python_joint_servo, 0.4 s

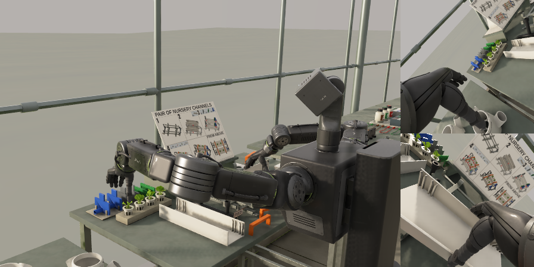R joints 106 77 -107 123 64 -61 52, 487 -300 959, -1 0 -100, 100 3 -1, 81, tips 13 -15 101, 18 95 101, 4 94 104, -10 94 101, -24 87 86. L joints -15 109 16 104 110 -41 -2, 521 377 1057, 13 -5 -99, -93 34 -14, 81, tips 13 10 103, 18 -89 104, 3 -90 105, -11 -90 102, -24 -88 86. Torso joints 675. Base. Camera -449 1135 1545, 64 -73 -24, -75 -66 2
right.servo_j([1.849, 1.342, -1.874, 2.148, 1.116, -1.069, 0.909])
right.gripper.move(0.081)
right.move_thumb(0.013, -0.015, 0.101)
right.move_index(0.018, 0.095, 0.101)
right.move_middle(0.004, 0.094, 0.104)
right.move_ring(-0.010, 0.094, 0.101)
right.move_little(-0.024, 0.087, 0.086)
left.servo_j([-0.259, 1.910, 0.273, 1.819, 1.918, -0.707, -0.042])
left.gripper.move(0.081)
left.move_thumb(0.013, 0.010, 0.103)
left.move_index(0.018, -0.089, 0.104)
left.move_middle(0.003, -0.090, 0.105)
left.move_ring(-0.011, -0.090, 0.102)
left.move_little(-0.024, -0.088, 0.086)
torso.move(0.675)
base.move(0.000, 0.000, 0.000)

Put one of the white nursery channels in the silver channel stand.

right.servo_j([1.808, 1.346, -1.886, 2.153, 1.061, -1.039, 0.948])
right.move_thumb(0.010, 0.002, 0.104)
right.move_index(0.018, 0.084, 0.105)
right.move_middle(0.004, 0.081, 0.106)
right.move_ring(-0.010, 0.087, 0.103)
left.servo_j([-0.258, 1.908, 0.271, 1.820, 1.916, -0.707, -0.041])
